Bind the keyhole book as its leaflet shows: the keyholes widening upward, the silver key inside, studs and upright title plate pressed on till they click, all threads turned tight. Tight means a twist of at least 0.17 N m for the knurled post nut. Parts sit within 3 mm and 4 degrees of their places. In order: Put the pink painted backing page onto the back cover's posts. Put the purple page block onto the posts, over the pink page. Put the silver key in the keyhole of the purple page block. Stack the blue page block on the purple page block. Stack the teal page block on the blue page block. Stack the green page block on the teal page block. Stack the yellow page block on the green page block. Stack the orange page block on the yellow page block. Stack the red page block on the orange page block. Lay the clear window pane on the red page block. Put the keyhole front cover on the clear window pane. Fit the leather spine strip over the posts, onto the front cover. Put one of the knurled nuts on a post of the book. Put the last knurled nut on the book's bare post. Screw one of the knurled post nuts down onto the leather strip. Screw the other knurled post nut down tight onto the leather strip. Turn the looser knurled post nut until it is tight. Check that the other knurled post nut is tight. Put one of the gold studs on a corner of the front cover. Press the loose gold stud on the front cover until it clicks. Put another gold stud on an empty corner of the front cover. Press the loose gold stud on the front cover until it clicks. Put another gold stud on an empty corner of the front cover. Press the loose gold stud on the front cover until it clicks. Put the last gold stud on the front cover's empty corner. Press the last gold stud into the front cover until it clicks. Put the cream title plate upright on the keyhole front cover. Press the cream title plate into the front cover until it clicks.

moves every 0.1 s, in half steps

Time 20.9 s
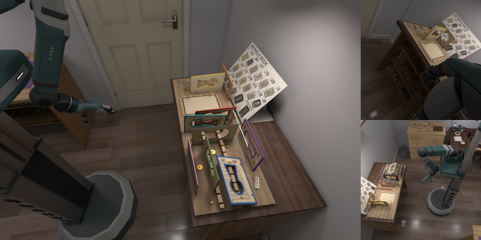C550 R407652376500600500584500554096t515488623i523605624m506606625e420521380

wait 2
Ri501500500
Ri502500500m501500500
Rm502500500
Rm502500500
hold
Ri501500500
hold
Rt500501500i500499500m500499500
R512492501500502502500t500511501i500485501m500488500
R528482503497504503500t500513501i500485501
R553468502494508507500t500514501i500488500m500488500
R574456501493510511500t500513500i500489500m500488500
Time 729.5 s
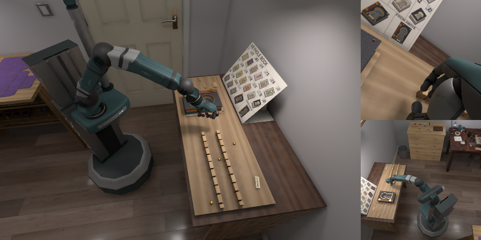C550 R532677397500600500598500480013t517527606i517567608m506543574e421597415

B514500500
B529500500
B543500500
B553500500
B559500500
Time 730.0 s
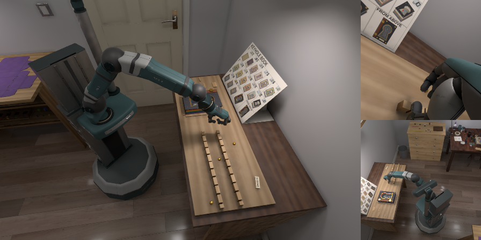C550 R548677384500600500598500480013t517527606i517567608m506543574e435597405

B559500500
B554500500
B546500500
B534500500
B519500500
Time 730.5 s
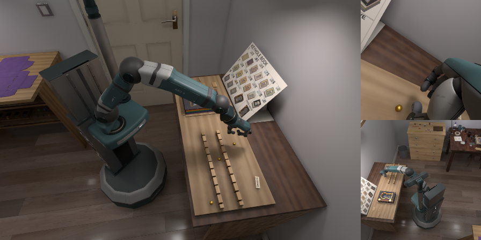C550 R567677369499600500598501480013t517527606i517567608m506543574e455597388

hold
hold
hold
hold
R500522500
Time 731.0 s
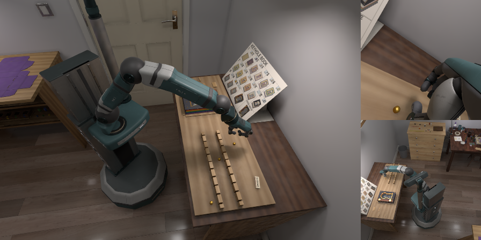C550 R567677369500600500598500480013t517527606i517567608m506543574e456597387

R500540500
R500548498
R500542498
R500526500
R500510500
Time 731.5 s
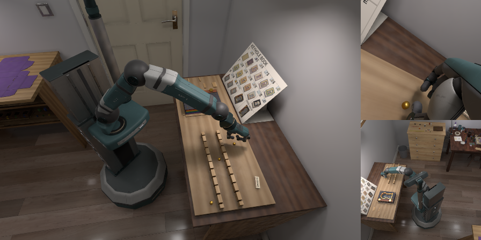C550 R567687369500600500598500480013t517527606i517567608m506543574e459600387

hold
hold
R500518500
R500536498
R500542498500502498500
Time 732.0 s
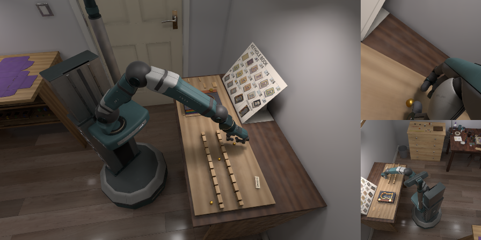C550 R567692368500600500598500480013t517527606i517567608m506543574e461601386

R499536498
R498530500
R500524500
R500514500
hold
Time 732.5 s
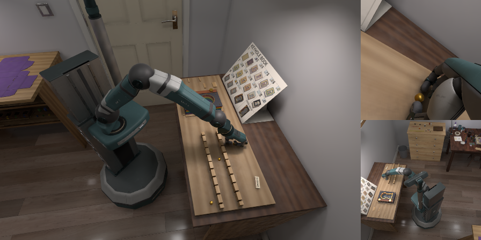C550 R567698368501600500598499480013t517527606i517567608m506543574e463603386

hold
Rt500505500i500495500
hold
Ri500495500
Rt500502500i501495500
Ri501495500
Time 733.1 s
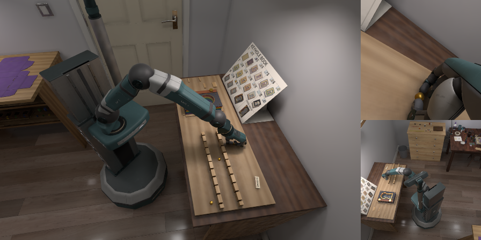C550 R567698368501600500598499480005t517532607i518561608m506543574e463603386

Rt500502500i501495500
Rt500499500i500499500
Rt500501498i500498498m500500499
Rt500502498i500497498m501500497
hold
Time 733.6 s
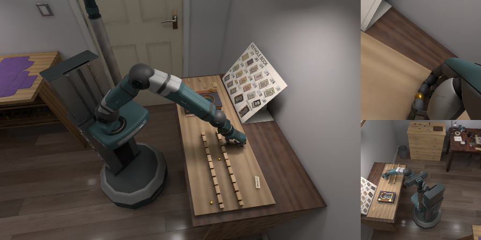C550 R567698368501600500598499480003t517533606i518558608m506543573e463603386

Rt501503499i501496499m500500497
Rm500500497
Rm500500497
R500498500m500500497
R500490500
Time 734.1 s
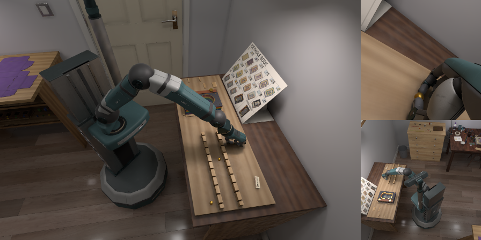C550 R567698368501600500598500480002t518534606i519558608m507543568e463603386

R500480500i500496498m500500497
R500468500
R501462506500498500500
R502464535500494500500m500501499
R504470569500488500500
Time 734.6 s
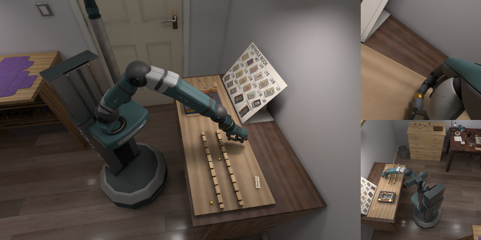C550 R568690371501600500598499481002t518534606i518558608m506544565e460600388

R502478595500484502500
R501484607500482502500
R498484613500480500500
R493484616500480500500
R489486617500480500500
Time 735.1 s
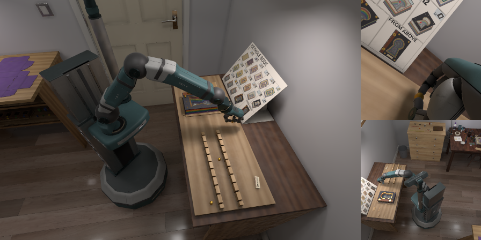C550 R567686398500600500600500499002t518534606i518558608m506544565e458597397

R485486616502480500500
R479486614502480500500
R475484613502480500500
R473484613500480500500
R470484610500480500500
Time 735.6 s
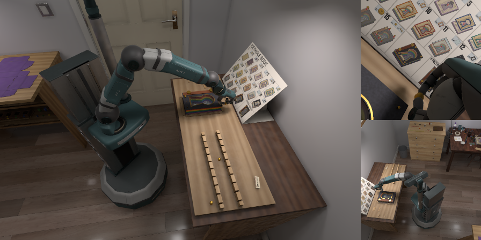C550 R561682428500600500599500517002t518534606i518558608m506544565e454595406

R464486607502480500500
R462486600502482500500
R468488581502486500500
R476492558500490500500
R486496532500494500500
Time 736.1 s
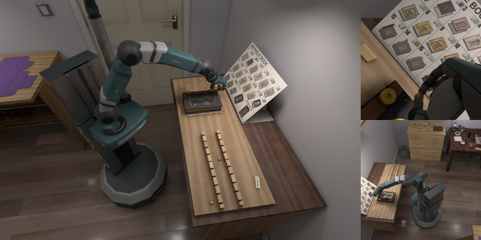C550 R553679450500600500595500531002t518534606i518558608m506544565e449593412

hold
hold
Rt499502499
R500502500
R500514500
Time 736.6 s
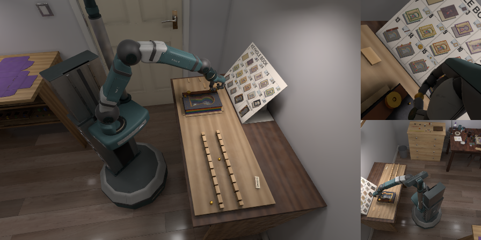C550 R553678451500600500595500532002t518534606i518558608m506544565e449593412

R498528500
R498528500
R498522500
R500516500
R500512500
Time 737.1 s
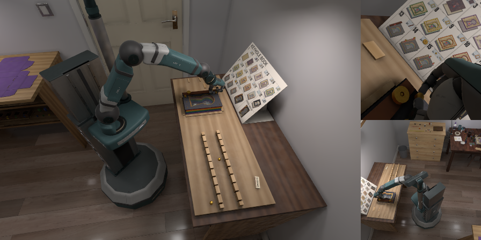C550 R552685451500600500595500532002t517534606i518558608m506544565e451594413

hold
hold
hold
R500486498
R500470498
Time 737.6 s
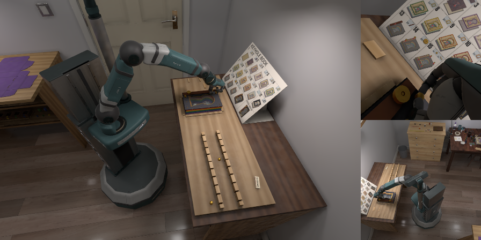C550 R552684451500600500595500532002t517534606i518558608m506544565e451594413

R500464500
R498472500
R500486500i501495497
hold
hold
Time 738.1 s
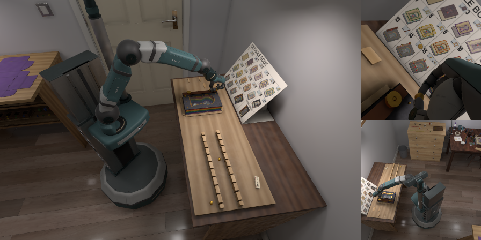C550 R553678451500600500595500532002t517534606i518558608m506544565e449593412

hold
R498514500
R498526500500500502500
R498528500
R498520500
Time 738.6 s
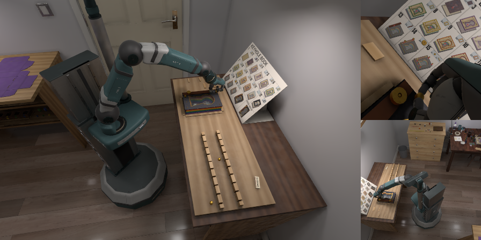C550 R552683451499600500595501532002t517534606i518558608m506544565e450594412

R498514500
R500510500
R500506500
R500502500
hold
hold
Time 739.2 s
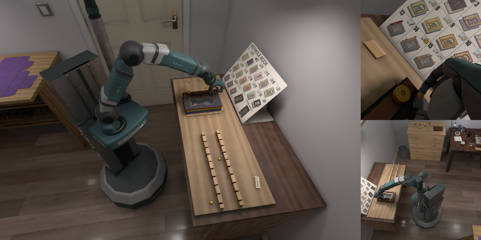C550 R552685451499600500595501532002t517534606i518558608m506544565e451594413

R500484500
R500468500
R500464500
R500474498
R500486500
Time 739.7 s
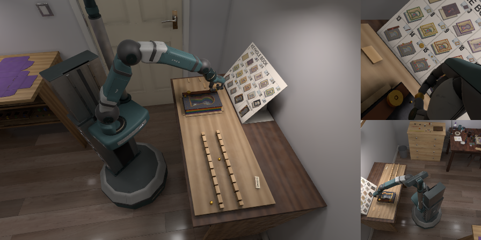C550 R552679451499600500595501532002t517534606i518558608m506544565e449593412

R500494500
hold
hold
R500514498
R499528498
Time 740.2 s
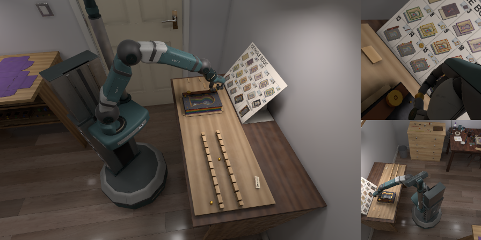C550 R552680451499600500595501532002t517534606i518558608m506544565e449593412

R499530498
R499522498500500498500
R500516500
R500512500
R500508500
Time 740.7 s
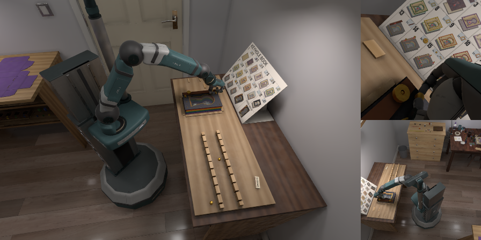C550 R552685451500600500595500532002t517534606i518558608m506544565e451594413

hold
hold
R500486500
R498470500
R500464500
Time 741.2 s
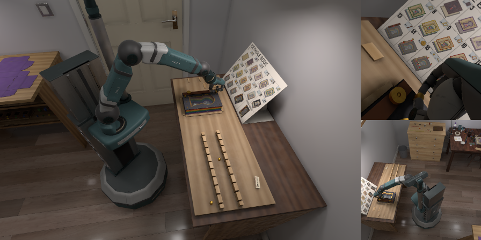C550 R552681451500600500595500532002t517534606i518558608m506544565e450594412

R500472500
R500484500
hold
hold
hold
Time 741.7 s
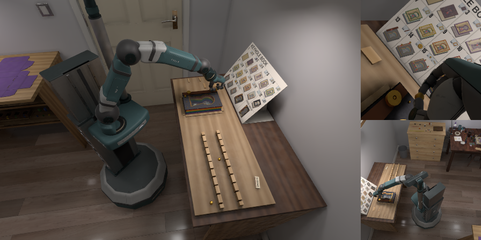C550 R552678451500600500595500532002t517534606i518558608m506544565e448593412

R502516500
R504528501
R504528501500502502500
R500522498
R500516498500500500500
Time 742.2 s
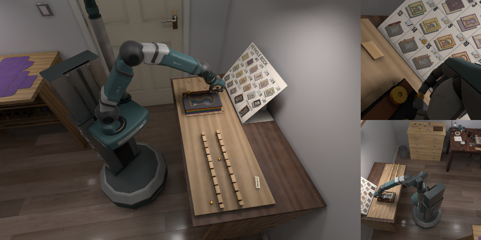C550 R553684451499600500595501531002t517534606i518558608m506544565e451594412

R500512500
hold
hold
hold
hold
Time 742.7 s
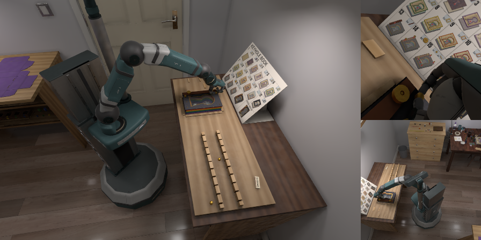C550 R553685451500600500595500532002t517534606i518558608m506544565e451595413

R500500500t500501500i501496498
Ri500499499
Rt500499500i500501500
Rt500497500i500503500
Rt500495500i500505500
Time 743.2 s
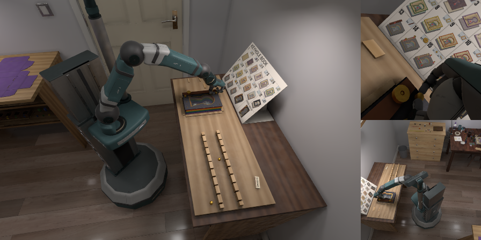C550 R553685451500600500595500532006t517531606i518560608m506544565e451595413

Rt500493501i499507499m500499504
Rt500497500i499505500m500500506
Rm500500506
Rt500502499m500500505
R500490500t500501500
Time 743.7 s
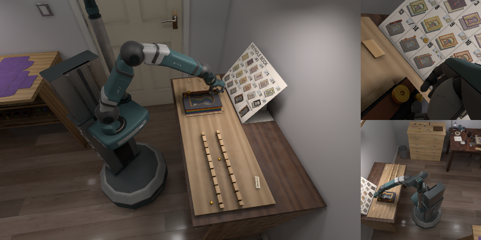C550 R553685451500600500595500532012t517528606i517566608m506543572e451595413

R500478500m500500502
R498472500
R498476500
R500486500m500500501
hold
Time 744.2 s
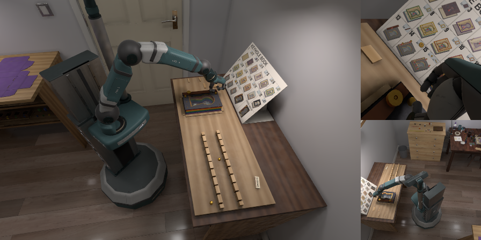C550 R553680451500600500595500532012t517528607i517566608m506543574e450593412

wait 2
Rt500505500i500495500
hold
Ri501495500
Ri501495500
Rt500501500i501495500
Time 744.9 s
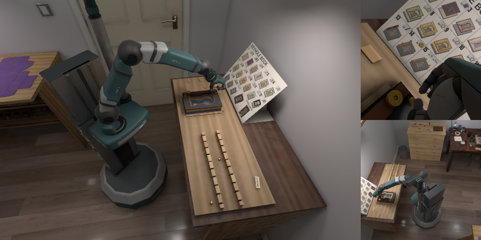C550 R553680451500600500595500532004t517533607i518560608m507543574e450593412

Rt500502500i500495500
Rt500503500i500495500
Rt500503500i500495500
Rt500503500i501496500
Rt500503500
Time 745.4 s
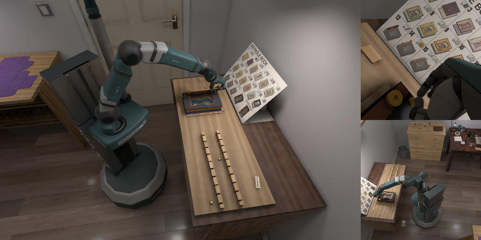C550 R553680451500600500595500532000t518537607i519553608m507543574e450593412

R499504498t500503499
R498514500t500504499
R498520500t500505500
R498518500t500500499i500499499
R498516500t500501499i500497498m500500498
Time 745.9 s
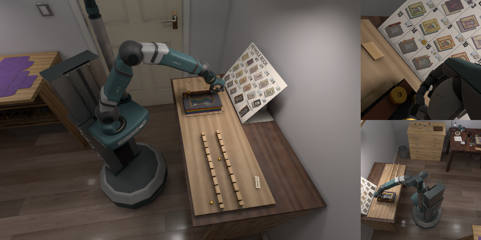C550 R552683451500600500595500532000t517540607i519552608m507544574e450594412

R498518500t501504497i501494497m500500497
R500518500t502512493i502489493m500500497
R498518500t503517489i503484489m500500497
Rm500500497
Rt503517490m500500497
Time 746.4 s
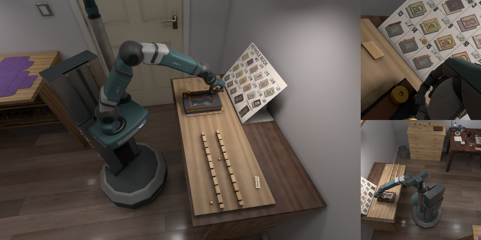C550 R552684451500600500595500532000t517541605i520551606m507544570e451594413

Rm500500497
Rm500500497
Rm500500497
R499504498t503514492i503487492m500500499
R499484498t501504498i500498497m500500503
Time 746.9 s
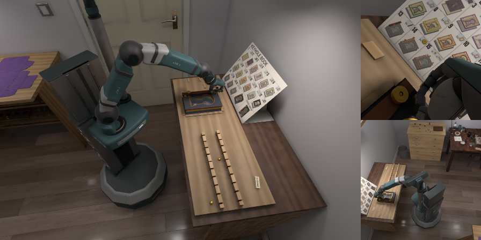C550 R552684451500600500595500532000t517541605i520551606m507544566e451594412

R502466490500502500500t501492501i499510501m500498505
R508454475502506500500t500488502i498515502m500500507
R516468448502514500500i498513502
R528490418504522501500m499501503
R528502398504526499500t500497500
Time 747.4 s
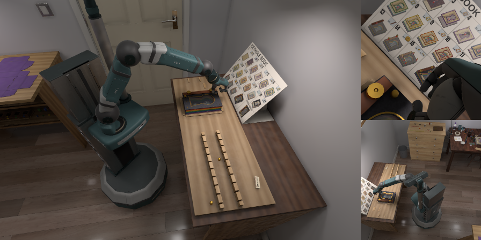C550 R556677440499600502598500522010t517529607i517565608m506543573e449593409

R526506391504526499500m500500501
R522506388504528499500
R519508385504528499500
R513508384504528499500
R509506385504528501500
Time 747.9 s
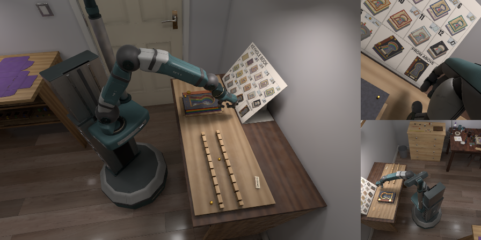C550 R561679412501600507600499497012t517528607i517566608m506543574e451593400

R505506384504528499500
R501508383504526499500
R497508384504526499500
R493506383504528499500
R487506384505528497500
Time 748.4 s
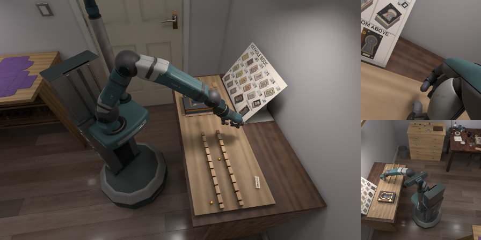C550 R562680383504599511596500472012t517528607i517566608m506543574e451593392

R482506385505526497500
R480506386504526499500
R475508387504526499500
R469508388503526497500
R465508389503526497500
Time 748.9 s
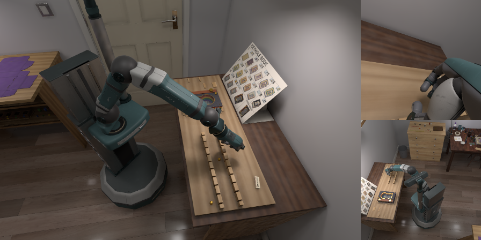C550 R557682354509599514586499449012t517528607i517566608m506543574e450593383

R462506390505528497500
R458506391505528497500
R454506392503526497500
R451508396503526497500
R446508397503526497500
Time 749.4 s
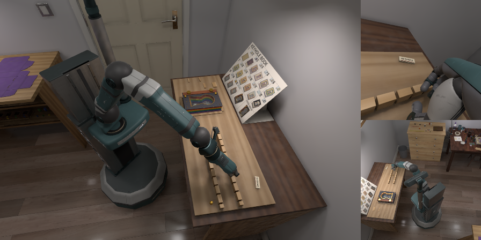C550 R546684326516598515570499429012t517528607i517566608m506543574e447594375

R442506400503526497500
R439506403503526497500
R437506409503526497500
R444506423503522497500
R456504442502516499500
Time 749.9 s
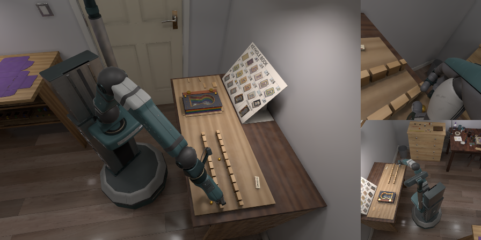C550 R532686303522596514552500414012t517528607i517566608m506543574e442594368

R471502464500510500500
R486500482500504500500
hold
hold
hold
hold
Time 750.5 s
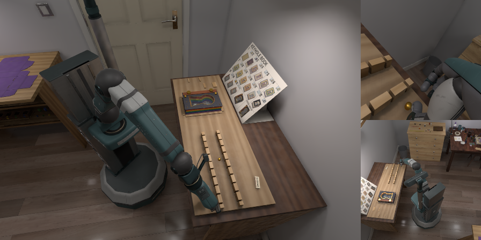C550 R528686298523596513548500412012t517528607i517566608m506543574e441594366

R504516499501502496500
R509530498501506494500
R509536498
R504534499500502498500
R502532500
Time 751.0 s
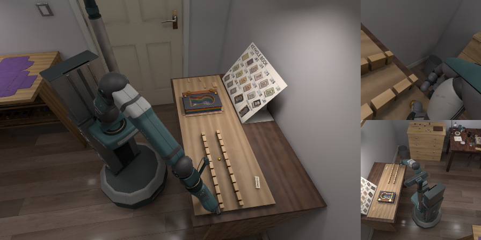C550 R530693298526596513546500411012t517528607i517566608m506543574e444597364

R500530500
R500524500
R498518500
R500510500
hold
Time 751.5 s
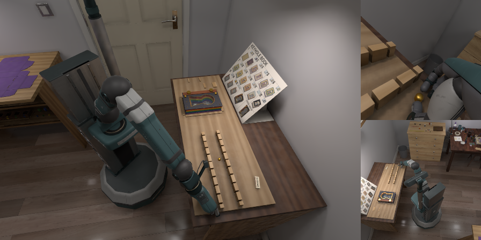C550 R530698298526596513545500411012t517528607i517566608m506543574e446599362

R500500500
Rt501505500i501495500
Rt500505500
Ri500495500
Rt500502500i500495500
Ri500495500
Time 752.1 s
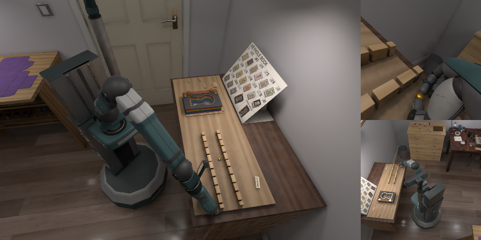C550 R530698298526596513545500411004t518533607i518560608m506543574e446599362

Rt500502500i500497500
Rt500499499i500499499
Rt500501498i500497498m500500497
hold
Rt501504499i501496499m500500497
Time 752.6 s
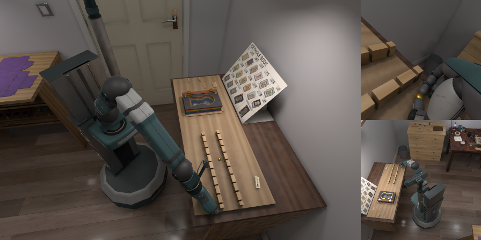C550 R530699297526596513545500411003t518533606i518558608m507543572e446599362

Rm500500497
Rt500503499m500500497
Rm500500497
R500498500i500496498m500500497
R500490500
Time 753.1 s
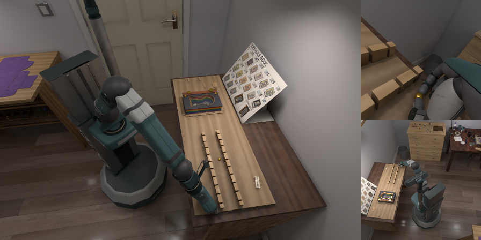C550 R530698298526596513545500411002t518534606i519558608m507544567e446599362

R500482500t500503499m500501498
R500472500
R500464502
R502456509
R508456520500496500500
